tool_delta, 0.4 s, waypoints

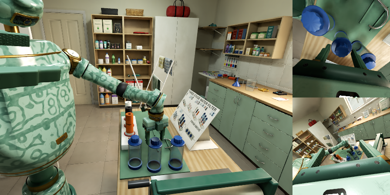R -173 20 246, 62 7 78, 71 36 -60, 110. L 50 432 629, 1 100 3, 90 -2 43, 66. Base. Camera 608, 1 33 94, 100 -2 0

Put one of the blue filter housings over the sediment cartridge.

R500500500 L499500502500500500464 B500500500
